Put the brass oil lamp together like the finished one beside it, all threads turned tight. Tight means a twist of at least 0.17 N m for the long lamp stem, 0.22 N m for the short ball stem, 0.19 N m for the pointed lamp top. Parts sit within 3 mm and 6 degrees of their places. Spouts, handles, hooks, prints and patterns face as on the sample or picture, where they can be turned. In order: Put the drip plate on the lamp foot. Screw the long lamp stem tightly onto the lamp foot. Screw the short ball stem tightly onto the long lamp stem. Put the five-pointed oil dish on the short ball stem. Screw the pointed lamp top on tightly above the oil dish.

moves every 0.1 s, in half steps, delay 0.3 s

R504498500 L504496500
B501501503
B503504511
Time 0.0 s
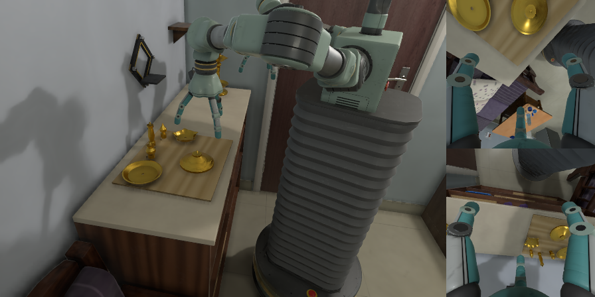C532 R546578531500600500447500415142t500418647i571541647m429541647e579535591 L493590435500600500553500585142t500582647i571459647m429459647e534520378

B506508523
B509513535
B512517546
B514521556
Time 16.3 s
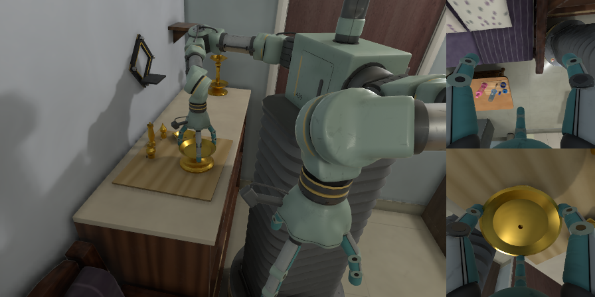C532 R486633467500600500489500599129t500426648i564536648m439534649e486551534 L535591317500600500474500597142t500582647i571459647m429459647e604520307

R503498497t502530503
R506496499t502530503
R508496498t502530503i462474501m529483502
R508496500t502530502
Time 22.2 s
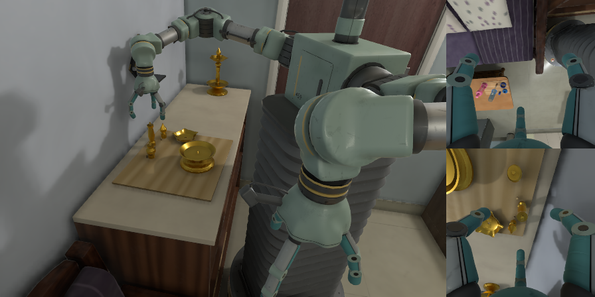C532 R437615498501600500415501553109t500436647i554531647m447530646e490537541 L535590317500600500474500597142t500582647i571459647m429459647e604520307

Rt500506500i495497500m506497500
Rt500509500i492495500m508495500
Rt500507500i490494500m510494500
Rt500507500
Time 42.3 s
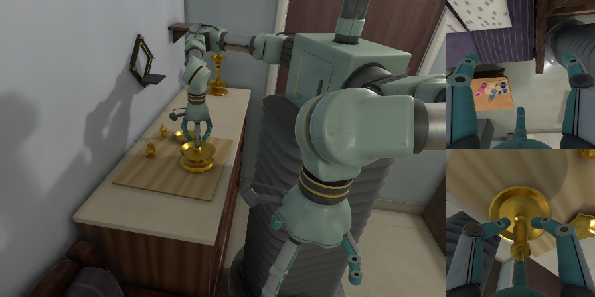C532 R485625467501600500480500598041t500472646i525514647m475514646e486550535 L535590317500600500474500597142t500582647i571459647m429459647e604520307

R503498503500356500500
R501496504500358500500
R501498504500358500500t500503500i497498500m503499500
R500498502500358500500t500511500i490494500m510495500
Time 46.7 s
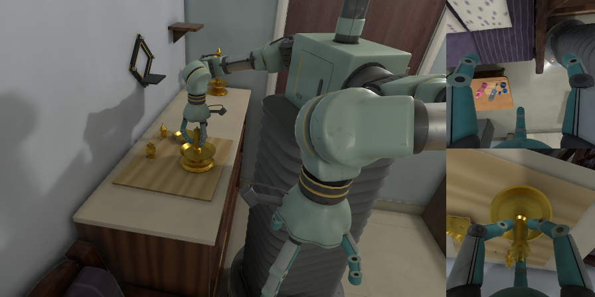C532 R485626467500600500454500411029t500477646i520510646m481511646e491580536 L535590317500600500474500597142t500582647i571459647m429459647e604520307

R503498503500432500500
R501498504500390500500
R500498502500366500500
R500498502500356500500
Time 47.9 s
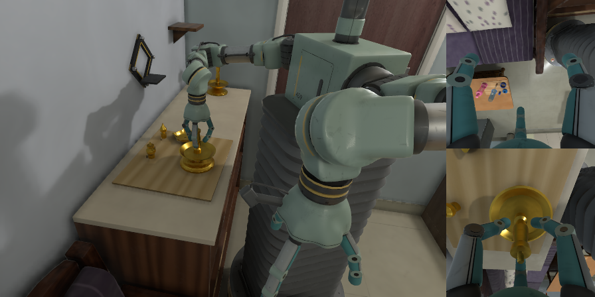C532 R485626467500600500586500450041t500472647i525514647m476514647e489567538 L535590317500600500474500597142t500582647i571459647m429459647e604520307

R502498501500354500500e493456496
R502498501498354500500
R500498502498356500500
R502498501500356500500
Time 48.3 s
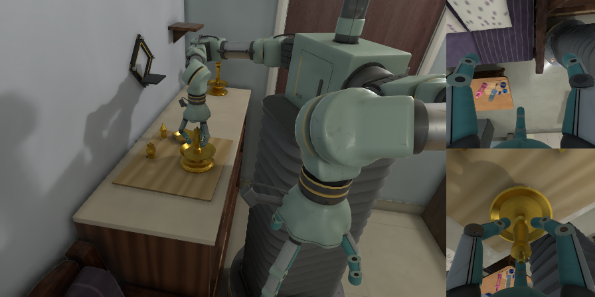C532 R485626467500600500596500529041t500472647i525514647m476514647e487560537 L535590317500600500474500597142t500582647i571459647m429459647e604520307

R500496502500354500500
R502498501500354500500
R501498504500354500500
R503498503500354498500
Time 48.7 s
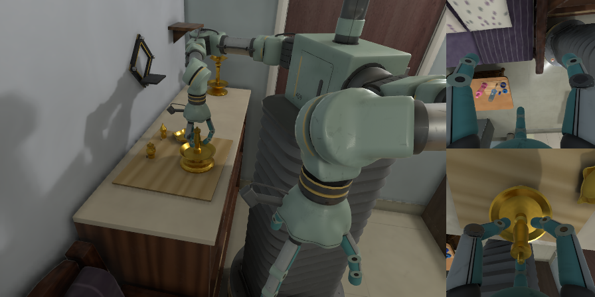C532 R485626467500600500544500590041t500472647i525514647m476514647e487554536 L535590317500600500474500597142t500582647i571459647m429459647e604520307

R501498504500354500500
R500498502500354500500
R500498502498356500500
R502498501500356498500
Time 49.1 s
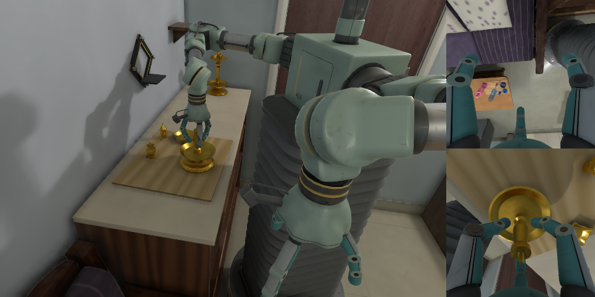C532 R485626467500600500463500593041t500472647i525514647m476514647e486548535 L535590317500600500474500597142t500582647i571459647m429459647e604520307

R502496501500354498500
R503498503500354500500t500509500i492496500m507496500e497462482
R503498503498354500500t500502499i497498499m502499499
R503498503498380500500t500507498i491495497m508495497
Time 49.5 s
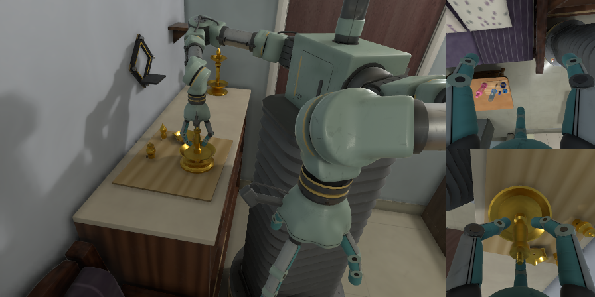C532 R485626467500600500407500537041t500472647i525514647m476514647e486543533 L535590317500600500474500597142t500582647i571459647m429459647e604520307

Rt500505500i495497500m504497500
R500498502500494500500t500503501i497498501m502499501
R500498502500562500500i502501501m497502501
R500498502500612500500t500503498i495497497m505498498
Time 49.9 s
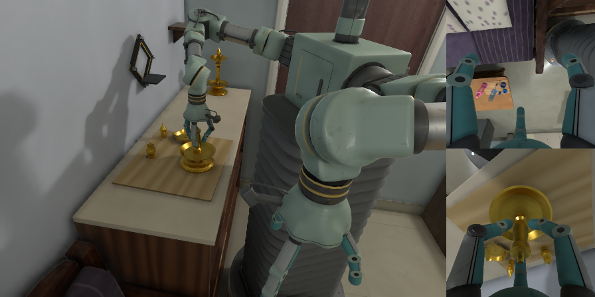C532 R485626467500600500409500458030t500477646i520511646m480512646e486537531 L535590317500600500474500597142t500582647i571459647m429459647e604520307

R500500502500638500500t500508496i489494494m510494495
R500498502500646500500t500508496i488494494m511493495
R500498502500646500500t500509496i488493494m511494495
R503498503500648500500t500510495i487493493m512493493
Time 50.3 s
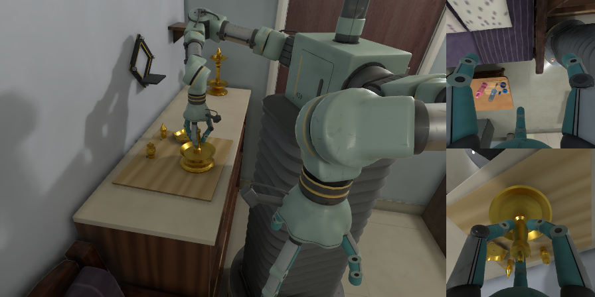C532 R485626467500600500404500472025t500480647i518510646m481511646e486538531 L535591317500600500474500597142t500582647i571459647m429459647e604520307

R503498503500648500500i486493493m513493493
R502498501500648500500
R502498501502646500500
R502498501502646500500
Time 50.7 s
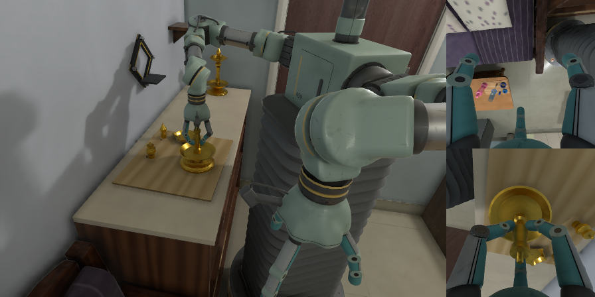C532 R485626467500600500415500552022t500481646i516509645m483509645e486544534 L535590317500600500474500597142t500582647i571459647m429459647e604520307

R502498501500646500500e501530504
R502498501500648500500
R502498501500648500500
R502498501500648500500
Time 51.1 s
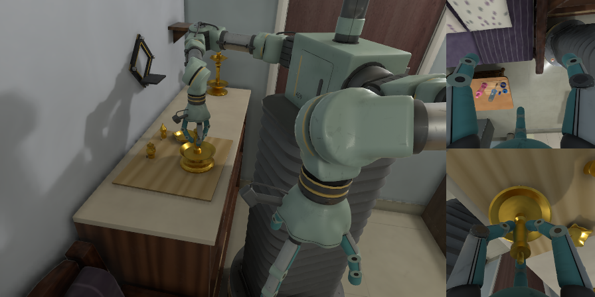C532 R485626467500600500491500600022t500481645i516509645m484510645e486551536 L535590317500600500474500597142t500582647i571459647m429459647e604520307

R502498501500646500500
R502498501500646500500
R502498501500646500500
R502498501502648500500
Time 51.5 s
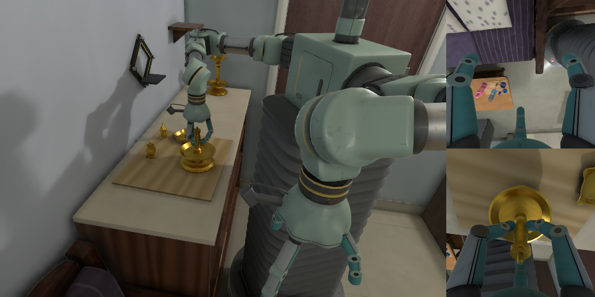C532 R485626467500600500560500580022t500481645i516509645m484510645e487555537 L535590317500600500474500597142t500582647i571459647m429459647e604520307

R502498501502648500500
R500498502502648500500
R500498502500646500500
R500498502500646502500
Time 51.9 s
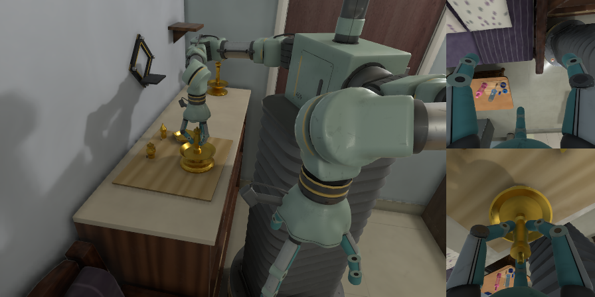C532 R485626467500600500600500510022t500481645i516509645m484510645e488562537 L535590317500600500474500597142t500582647i571459647m429459647e604520307

R500498502500646502500
R500498500500648500500
R500498502500648500500
R500498502500648500500t500509496i486492492m512491493
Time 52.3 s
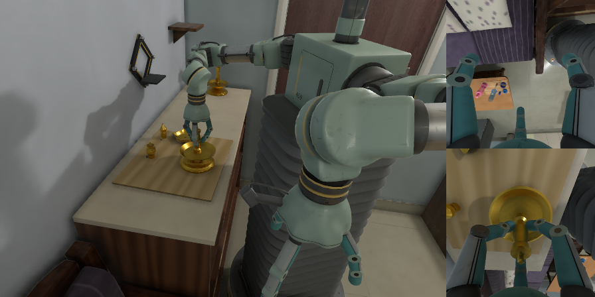C532 R485626467500600500574500433022t500481645i516509645m484510645e489568538 L535590317500600500474500597142t500582647i571459647m429459647e604520307

R500498502500646500500
R500498502500624500500t500505498i493496497m506496497
R500498502500582500500t500501500i500501500m500501500
R500498502500542500500t500499500i501501500m499501500
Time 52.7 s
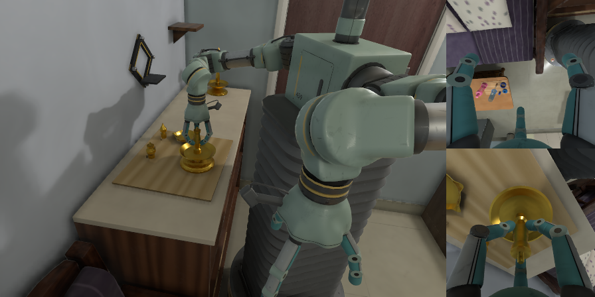C532 R485626467500600500500500400022t500481645i516509645m484510645e490576537 L535590317500600500474500597142t500582647i571459647m429459647e604520307

Rt500498500i502502500m498502500
Rt500497500i503502500m497502500
R502498501t500494500i506504500m495503500
Rt500494500i505504500m495502501
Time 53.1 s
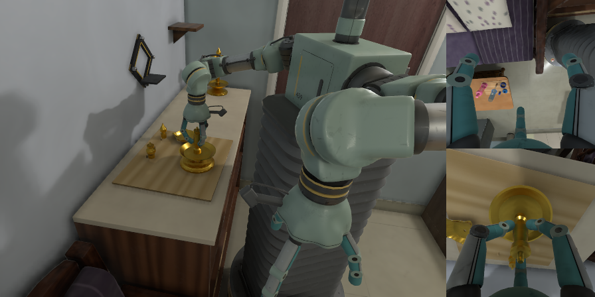C532 R485626467500600500447500415025t500480646i518509646m483511645e491581536 L535590317500600500474500597142t500582647i571459647m429459647e604520307

Rm495502501
R503498503500492500500t500498501i502502501
R503498503500454500500t500499501
R500498502500408500500
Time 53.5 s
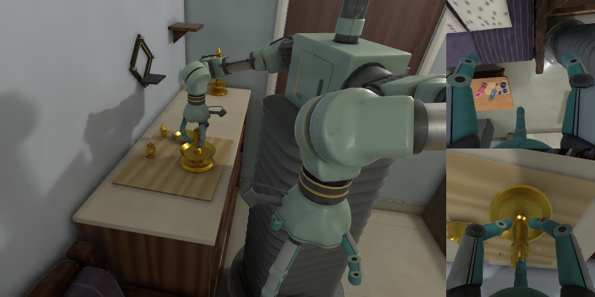C532 R485626467501600500445500417036t500474646i523512646m479513645e491581536 L535591317500600500474500597142t500582647i571459647m429459647e604520307

R500498502500372500500
R500498502500358500500
R503498503498354500500
R503498503498354500500
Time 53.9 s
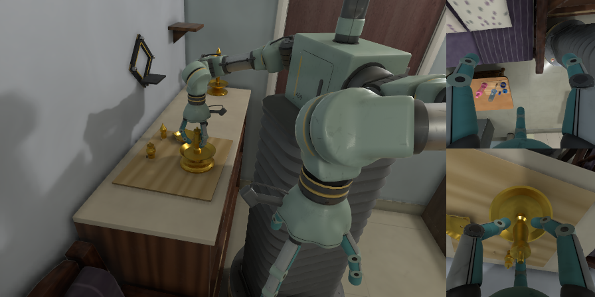C532 R485626467501600500463500407041t500472647i525514647m476514646e491579536 L535590317500600500474500597142t500582647i571459647m429459647e604520307

R503498503498354500500
R500498502498354500500
R500498502500352500500
R500498502500352500500
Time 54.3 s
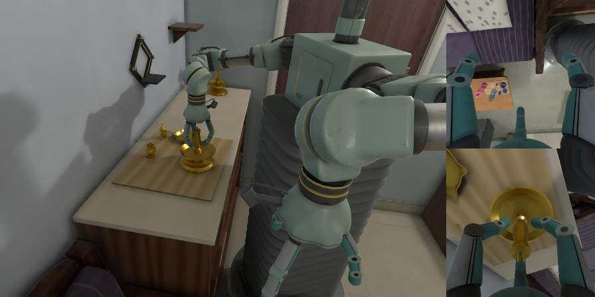C532 R485626467500600500542500409041t500472647i525514647m476514646e489572537 L535591317500600500474500597142t500582647i571459647m429459647e604520307

R502496501500352500500
R502496501498354500500
R502496501498354500500
R501498504498354500500
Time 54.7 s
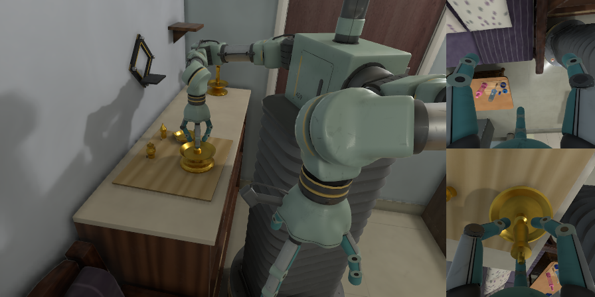C532 R485626467500600500595500470041t500472647i525514647m476514646e488565537 L535590317500600500474500597142t500582647i571459647m429459647e604520307

R501498504500352500500e493458489
R502498501500352500500
R502498501500352500500
R502498501498354500500
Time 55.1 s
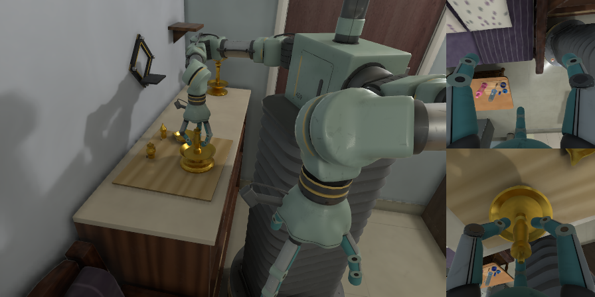C532 R485626467500600500586500550041t500472647i525514647m476514646e487559537 L535591317500600500474500597142t500582647i571459647m429459647e604520307

R500498502498354500500
R500498502498354500500
R500498502500352500500
R500498502500352500500
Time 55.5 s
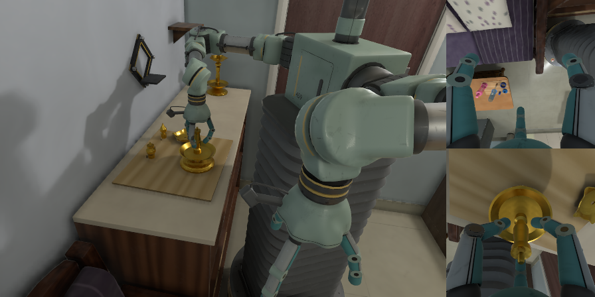C532 R485626467500600500521500598041t500472647i525514647m476514646e486552536 L535590317500600500474500597142t500582647i571459647m429459647e604520307

R502496501500352500500
R502496501500354500500
R503498503500354500500e497460482
R501498504500354500500t500505500i496498500m503498501
